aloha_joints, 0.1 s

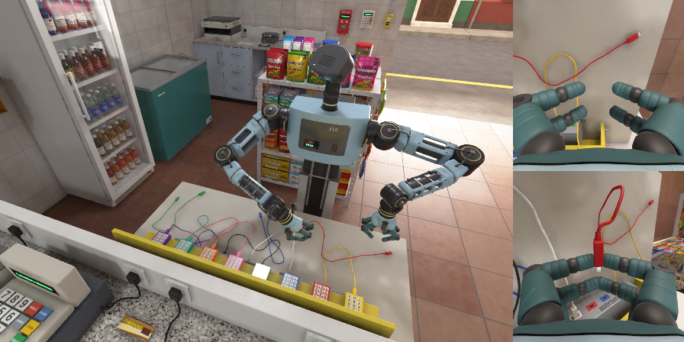R joints 58 35 -85 100 92 -56 -35, 381 20 115, -19 57 -80, 6 82 57, 3, tips 19 -9 106, 19 10 107, -19 4 109, -19 -4 109. L joints 50 86 -72 137 72 -78 -37, 313 288 155, 0 0 -100, 1 100 0, 30, tips 19 23 109, 19 -23 109, -19 -23 109, -19 23 109. Torso joints 783. Base. Camera 1133 87 1013, -75 -28 -61, -35 94 0
[0.879, 1.496, -1.250, 2.399, 1.262, -1.360, -0.649, 0.26, 0.019, 0.023, 0.109, 0.019, -0.023, 0.109, -0.019, -0.023, 0.109, -0.019, 0.023, 0.109, 1.017, 0.609, -1.477, 1.745, 1.597, -0.983, -0.615, 0.02, 0.019, -0.009, 0.106, 0.019, 0.010, 0.107, -0.019, 0.004, 0.109, -0.019, -0.004, 0.109, 0.783, 0.000, 0.000, 0.000]

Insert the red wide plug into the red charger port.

[0.879, 1.494, -1.250, 2.397, 1.262, -1.361, -0.649, 0.26, 0.019, 0.023, 0.109, 0.019, -0.023, 0.109, -0.019, -0.023, 0.109, -0.019, 0.023, 0.109, 0.927, 0.733, -1.400, 1.822, 1.714, -0.886, -0.674, 0.00, 0.019, 0.005, 0.094, 0.019, -0.011, 0.085, -0.019, -0.019, 0.082, -0.019, 0.018, 0.083, 0.783, 0.000, 0.000, 0.000]
